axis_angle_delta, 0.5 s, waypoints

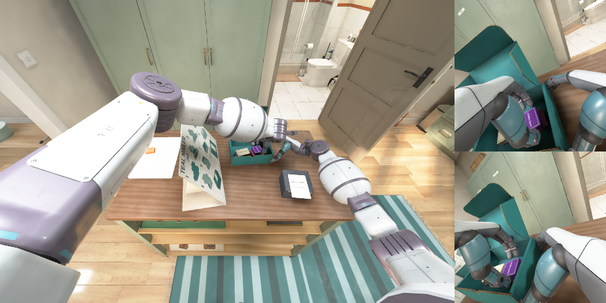R 740 -228 886, -7 86 -50, 100 8 -1, 119, tips 21 -21 147, 30 143 146, 6 141 148. L 734 -173 911, 3 1 -100, -95 -32 -4, 58, tips 21 -19 153, 30 -98 155, 5 -98 155. Base. Head 0 47. Camera 110 0 1546, 68 0 -73, 0 -100 0

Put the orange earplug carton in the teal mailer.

right position: 0.0 0.0 0.1; rotation: -0.69 0.69 0.21 0.1; thumb: 0.0 0.9 0.3; index: 0.0 -0.5 0.2; middle: -0.1 -0.4 0.1
left position: -3.9 2.1 11.1; gripper: 5.8; thumb: 0.0 0.1 0.0; index: 0.0 0.1 0.0; middle: 0.0 0.0 0.0
base: 0.0 0.0 0.0
